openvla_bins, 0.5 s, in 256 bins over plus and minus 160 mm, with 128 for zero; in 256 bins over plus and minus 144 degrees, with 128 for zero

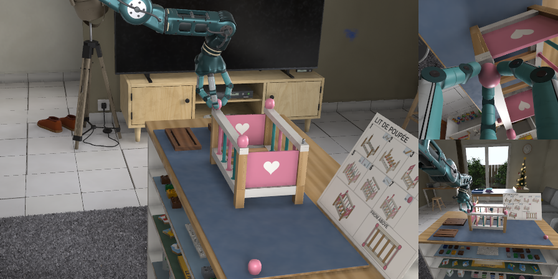R 21 -112 1901, 16 96 23, 82 0 -57, 25, tips 0 -20 151, 19 11 151, -17 10 151. Base. Camera 795, 4 -93 -36

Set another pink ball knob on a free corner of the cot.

129 128 128 125 180 148 18 128 129 127 128 128 129 128 127 128 128 128 128
